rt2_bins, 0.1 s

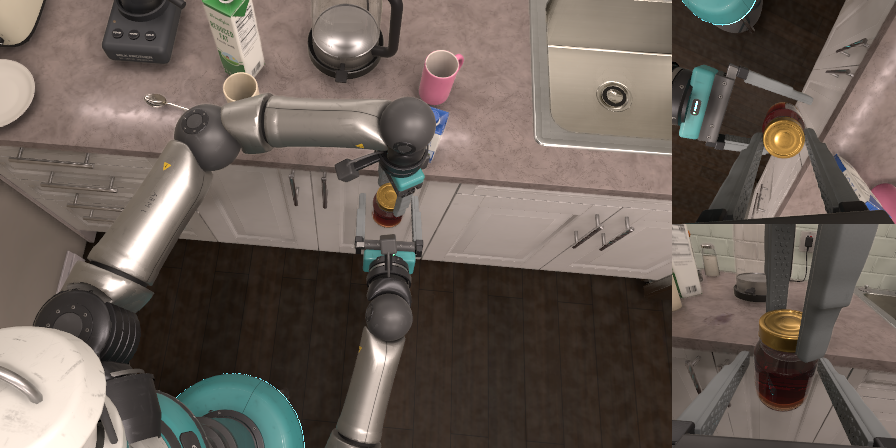R 483 282 42, 39 86 -33, 91 -41 1, 80. L 477 270 106, 1 0 -100, -6 100 0, 47. Camera 271 -21 936, 12 31 -94, 94 -35 0

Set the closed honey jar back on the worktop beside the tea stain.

0 128 128 128 128 128 128 0 128 128 128 128 128 128 135
